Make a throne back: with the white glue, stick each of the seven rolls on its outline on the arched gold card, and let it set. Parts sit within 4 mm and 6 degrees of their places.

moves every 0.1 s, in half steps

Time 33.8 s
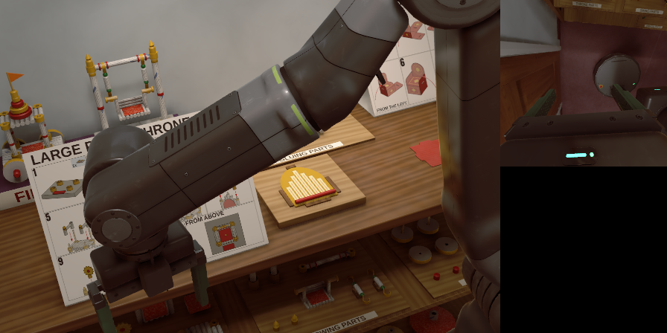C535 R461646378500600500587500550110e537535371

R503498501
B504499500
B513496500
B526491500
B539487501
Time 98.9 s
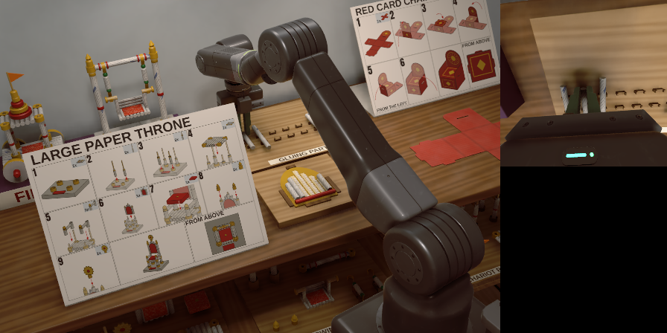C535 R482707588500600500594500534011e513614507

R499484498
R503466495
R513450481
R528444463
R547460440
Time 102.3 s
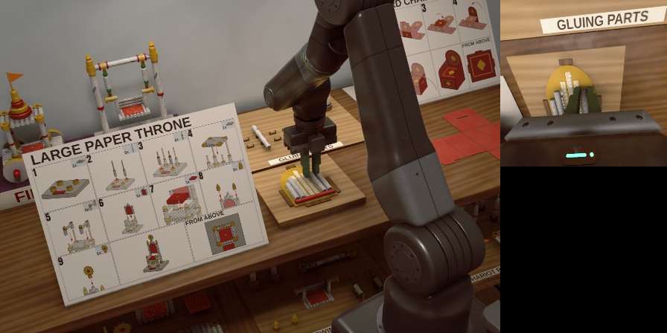C535 R522705535500600500594500534022e536576476

hold
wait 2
R501488497
R503474501
R503464520
R502460544
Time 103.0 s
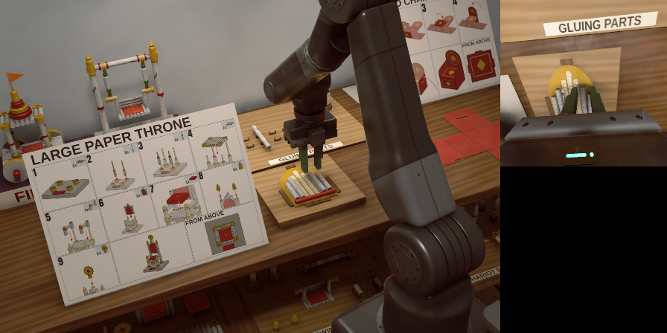C535 R522700536500600500594500534022e537575474

R503472573
R505488591
R506498601
R506498601
R506496599
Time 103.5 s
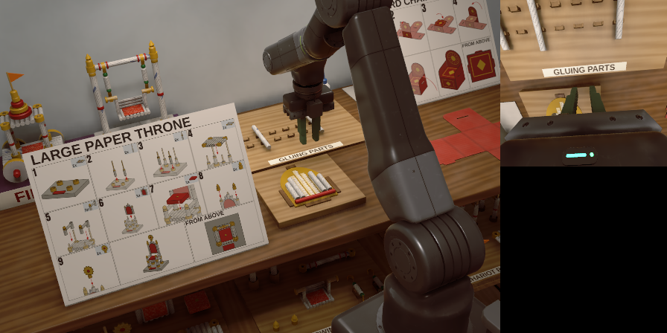C535 R523697561500600500594500534022e537583488

R506496599
R506496599
R506496599
R504498600
R505502597
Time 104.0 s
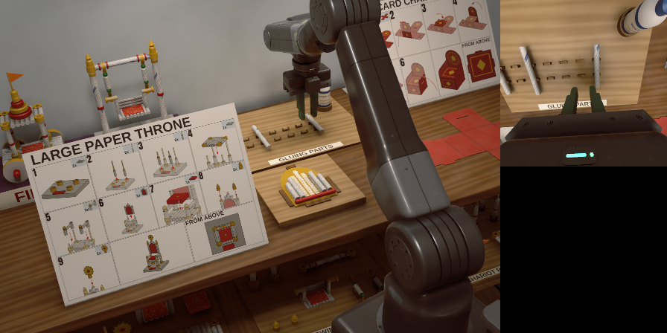C535 R524696589500600500594500534022e536598506

R506510587
R505516572
R503516547
R501512527
R499504511
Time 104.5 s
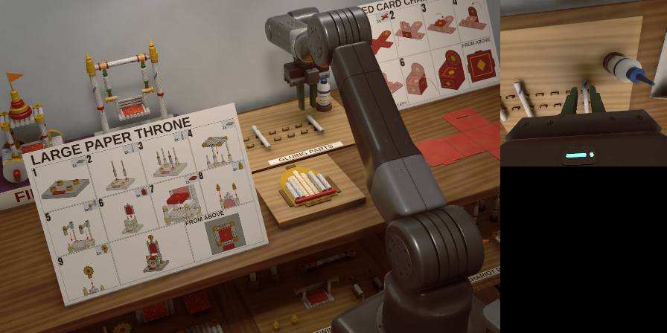C535 R525700606500600500594500534022e535614518

hold
R499498498
hold
R499500498
R499510498
R500522500
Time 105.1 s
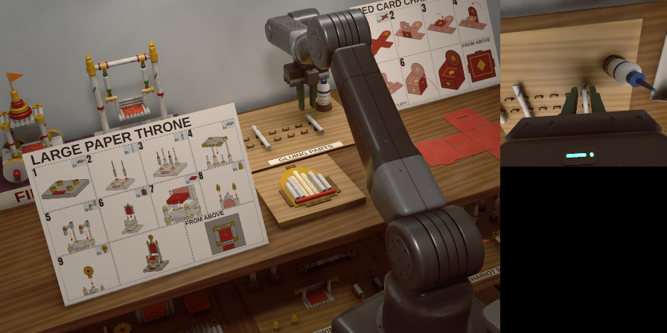C535 R525701607500600500594500534022e535615518

R500528500
R502524499
R501514497
hold
hold
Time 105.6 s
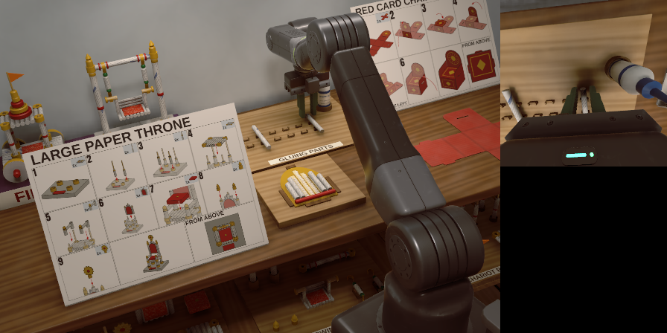C535 R526707607500600500594500534022e535617519

hold
R499498498
R499498498500500500487
hold
hold
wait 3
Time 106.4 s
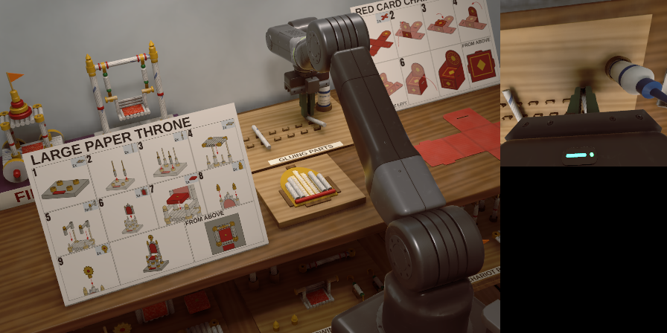C535 R526707607500600500594500534008e535618519

hold
hold
R499498498500500500514
hold
hold
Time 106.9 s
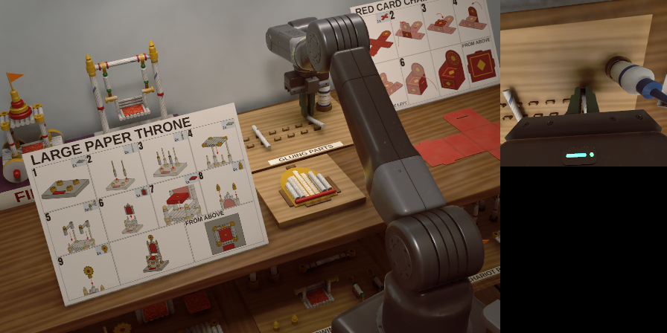C535 R525707607500600500594500534014e535618520

hold
hold
hold
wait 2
R501500497500502500500
R503504497
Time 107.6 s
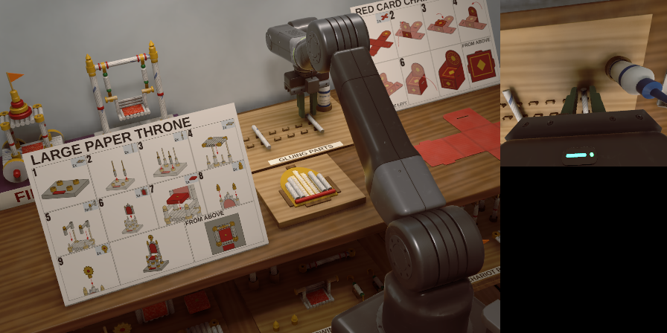C535 R526707607500600500594500534022e535618520

hold
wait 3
R499498498500500500487
hold
hold
hold
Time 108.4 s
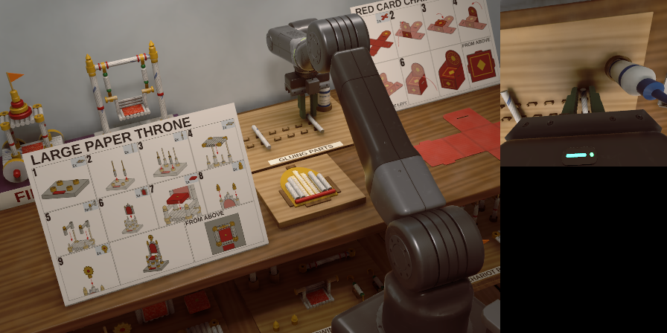C535 R526708607500600500594500533011e535618520

hold
hold
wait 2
R499484498
R498468494
R496452480
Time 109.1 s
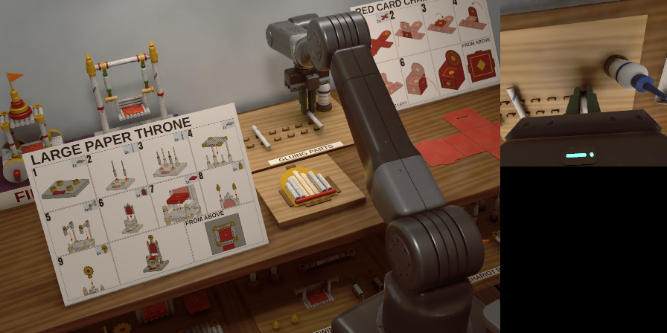C535 R526703606500600500594500533011e535616519

R492446463
R487458435
R480480410
R478492398
R478496396
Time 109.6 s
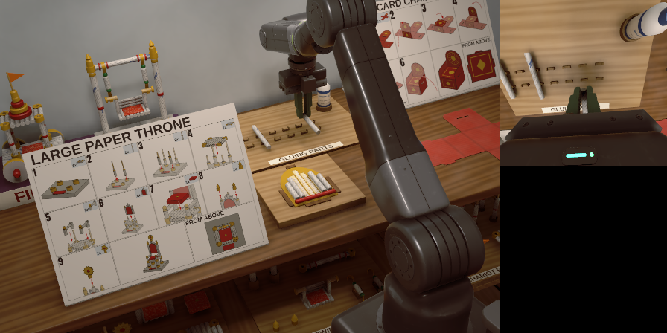C535 R521696585500600500594500534011e535598505

R478500396
R478500398500498500500
R478500398
R478502398
R478504398
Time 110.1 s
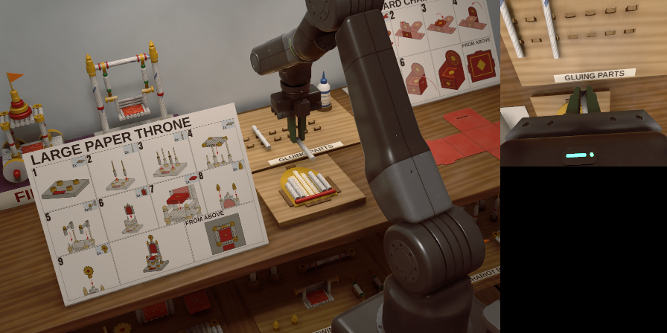C535 R515697557500600500594500534011e533583487

R479508399
R482512409
R485514425
R490512446
R493508466
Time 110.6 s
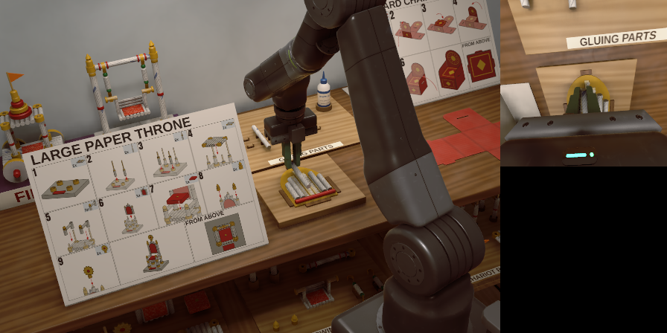C535 R511700537500600500594500534011e532577475

R497504484
R500500494
R501498497
hold
R501500497
R501508497
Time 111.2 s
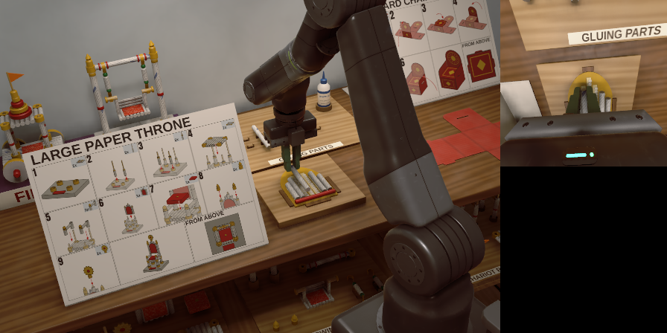C535 R511701536500600500594500534011e532576474

R501518497
R501520497500498500500
R501518497
R501510497
R501504497
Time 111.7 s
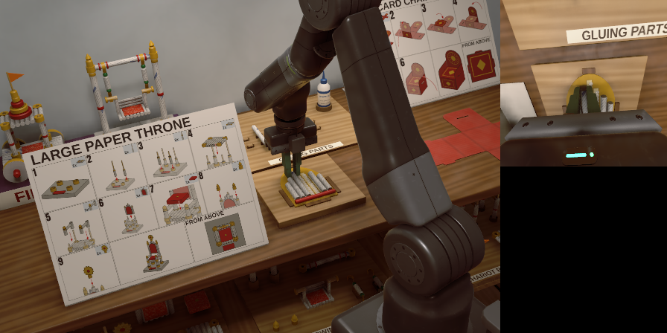C535 R511705536500600500594500535011e530578477

hold
hold
R501500497500500500511
hold
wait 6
R500486500
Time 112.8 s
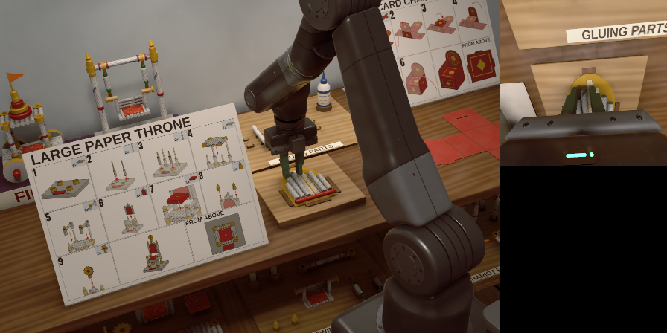C535 R511706536500600500594500535022e530578477

R499472503
R485460520499500503500
R469460540497500505500
R455474561498500507500
R444488578497502509500
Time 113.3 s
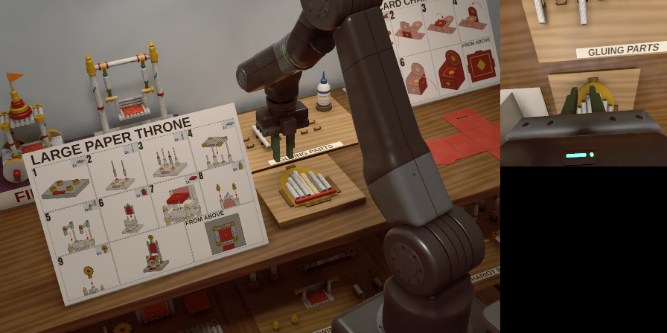C535 R505697544497600499594503535022e530579478

R438496586497502509500
R438496586497500509500
R439494584497500509500
R439496584497500511500
R439498584497500511500
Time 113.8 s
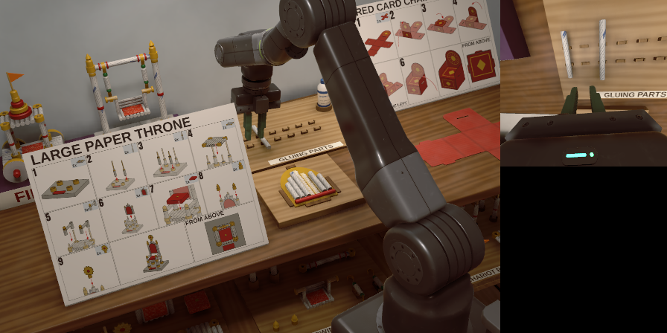C535 R488696568488599495593513534022e522593494

R439500584497502511500
R445506575499502509500
R455514561499500509500
R470516542
R483514525
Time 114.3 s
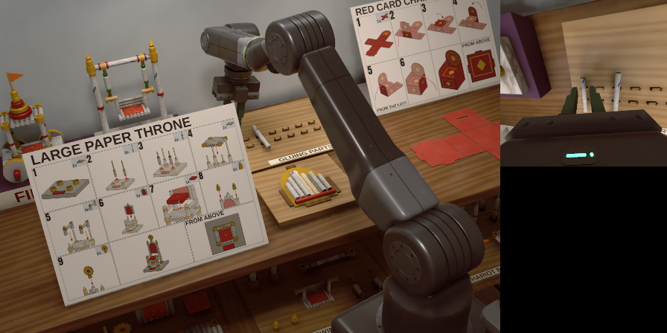C535 R474699586481598492592521533022e516612508

R493508511
hold
hold
hold
R497512497
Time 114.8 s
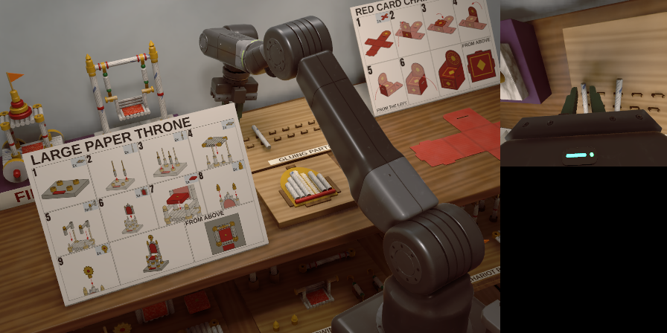C535 R473701588480598493592521533022e515614509

R494526496
R494532496
R494526496
R497514497
R499504498
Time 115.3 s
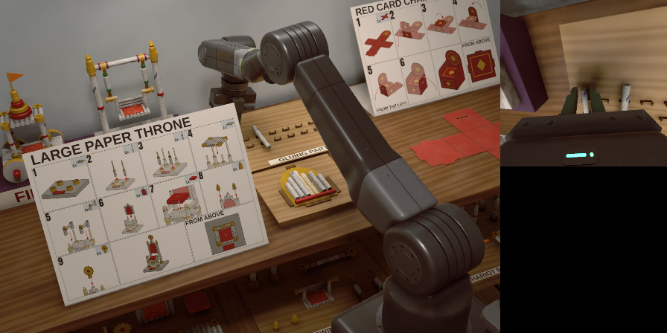C535 R472707587480598493592521533022e514617510

hold
hold
R501498497500500500488
hold
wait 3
R502498499500500500497
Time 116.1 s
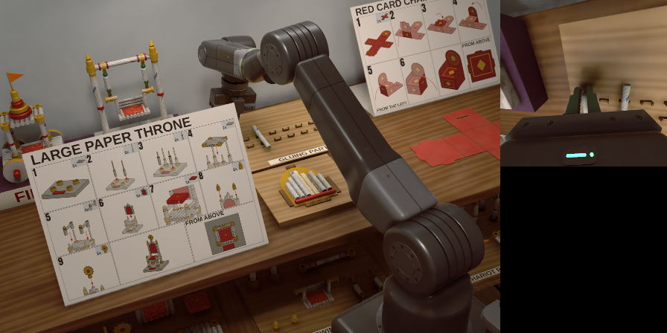C535 R472707587481598493592521533011e514617510

hold
hold
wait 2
R499484498
R503468495
R515452482502500499500
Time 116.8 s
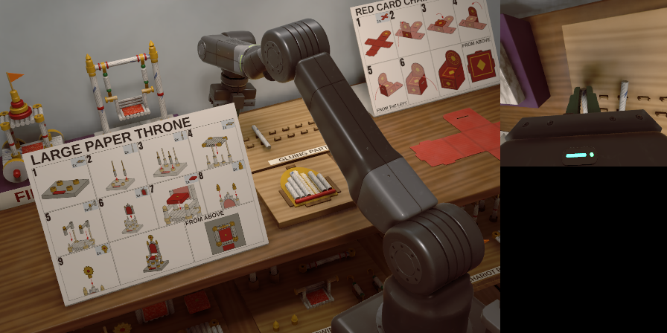C535 R472703586481598493592521533011e514615509

R533446466503500497500
R552460442502500493500
R568480425503500491500
R574494418504500488500
R576496418504500486500
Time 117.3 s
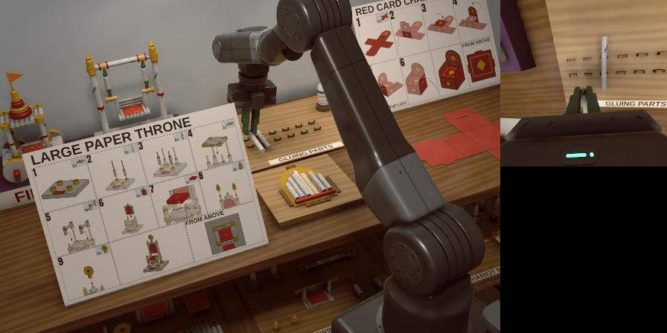C535 R489696569488599496593512534011e522595496

R576500418502500487500
R576502418504500486500
R576504418504500488500
R574508418503500489500
R568512427
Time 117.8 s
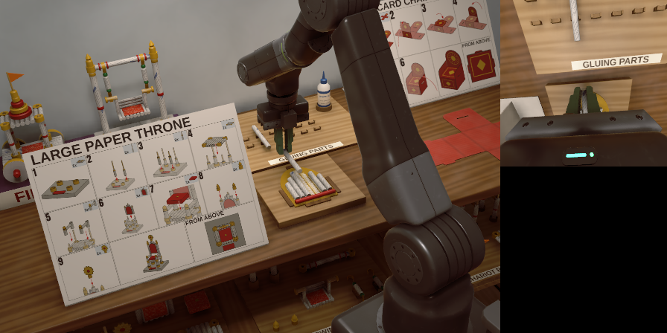C535 R509698547499600500594501534011e531580481

R557516437501500496500
R542514454
R524508471
R510502486
R504500494
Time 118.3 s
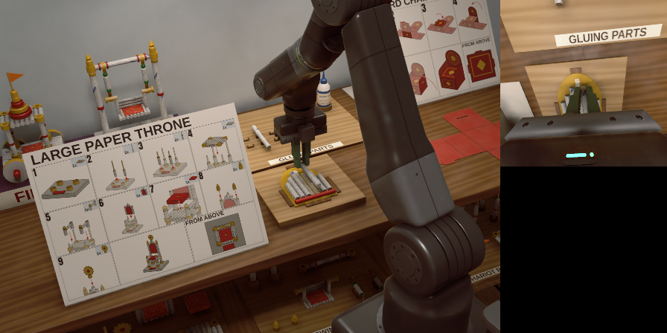C535 R517701538500600500594500534011e535576476

hold
hold
R501508497
R501518496
R501522496
R501518497
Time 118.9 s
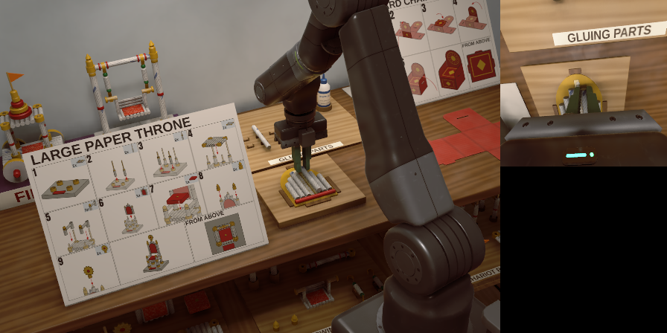C535 R517704538500600500594500534011e534577478

R503510497
hold
R501502497
hold
R501498497
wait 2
R500498500
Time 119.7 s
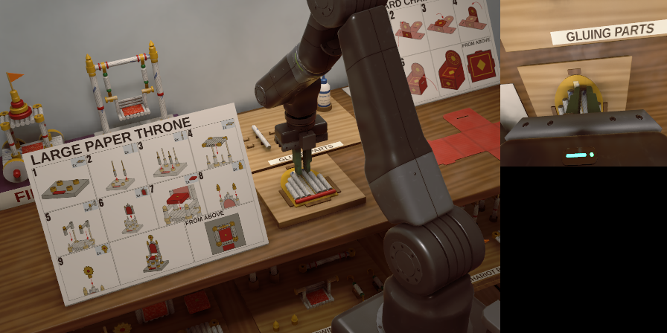C535 R517705538500600500594500534011e533578478

R500498500500500500505
hold
hold
hold
hold
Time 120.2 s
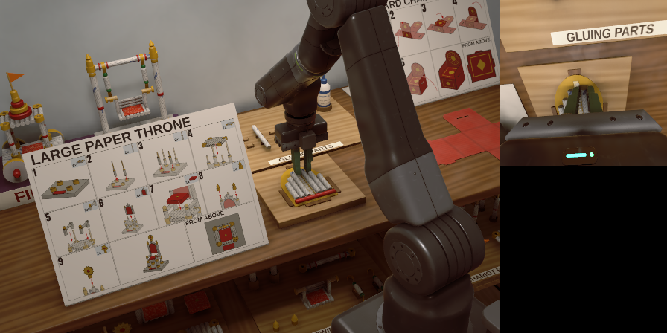C535 R517705538500600500594500534016e533578478

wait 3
R501488497
R500476500
R491464518
R480460540
R467472566
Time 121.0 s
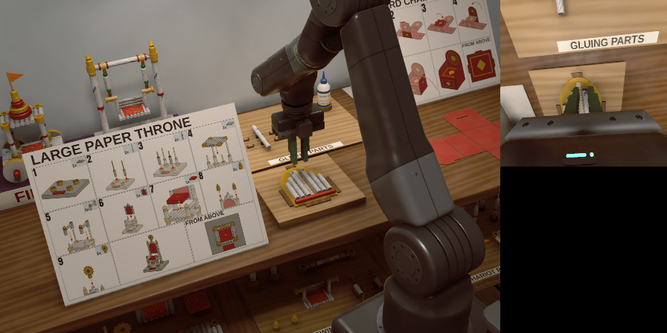C535 R515698542500600500594500534016e534577477

R460488581
R456496589
R455496591
R455496591
R456496590
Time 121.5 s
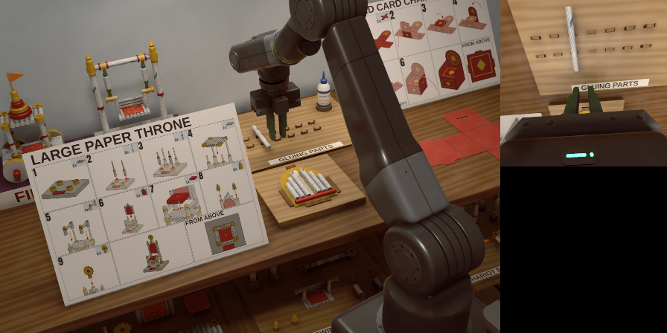C535 R503697567500600499594500534016e526589492

R456498589503500501500
R455500587
R461508578
R469514565
R479516543
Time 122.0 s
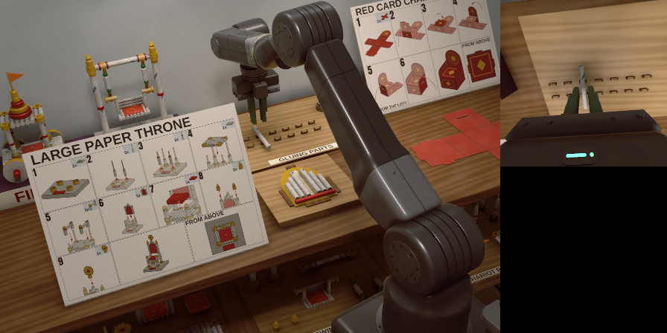C535 R492698589500600500594500534016e519608506

R487514525
hold
hold
hold
hold
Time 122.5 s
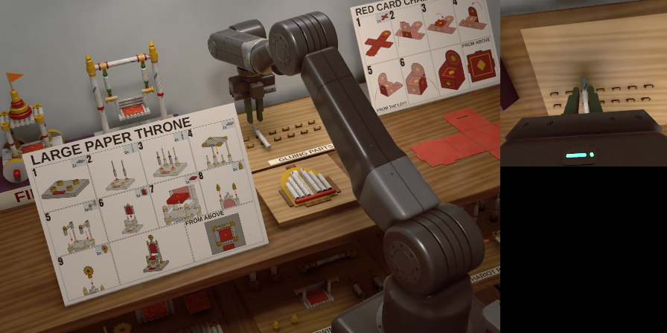C535 R490700592500600500594500534016e518612509

R499508503500500500506
R498516507
R497522509
R497524511
R497522509
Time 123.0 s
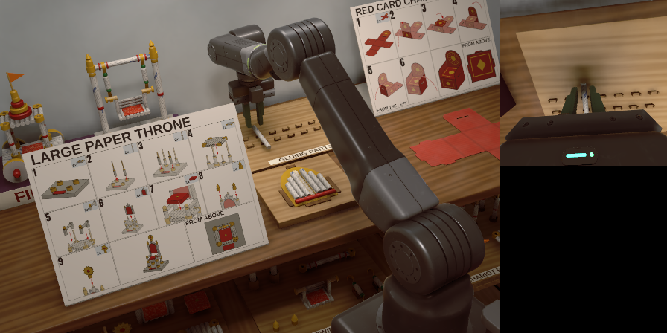C535 R489705595500600500594500534022e517616511

R498516507
R499508503
hold
hold
R501498497500500500488
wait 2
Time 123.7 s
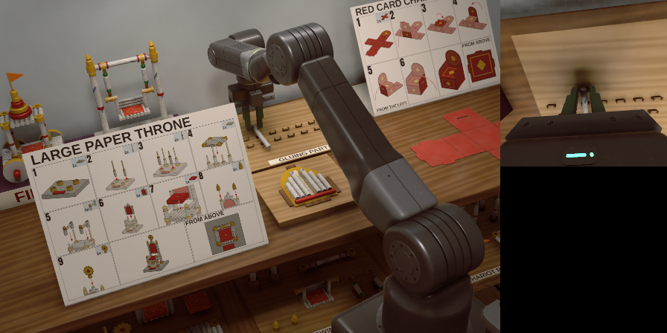C535 R489707596500600500594500534022e516619512

hold
hold
R500498500500500500497
hold
hold
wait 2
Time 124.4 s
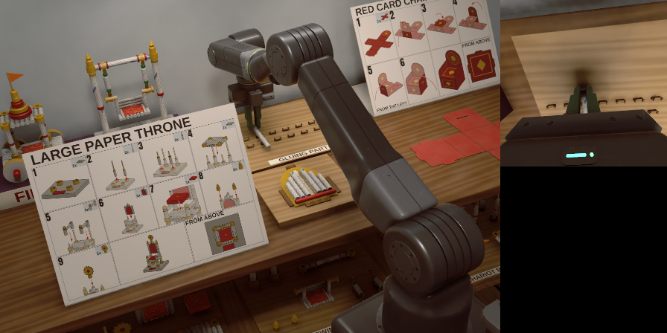C535 R489707596500600500594500534010e516619512

R501486497
R501470496
R506452485
R513444468
R527458441
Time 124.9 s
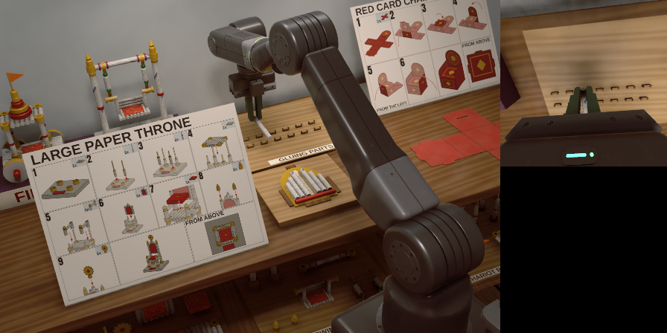C535 R491697591500600500594500534010e518612509

R535480416
R540494406
R540498404
R540500404
R540502404
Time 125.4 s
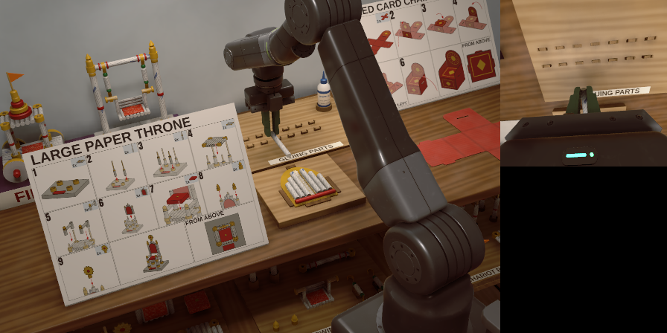C535 R502697566500600500594500534010e525590493

R542506404
R540510406
R536512418
R530514431
R521512451
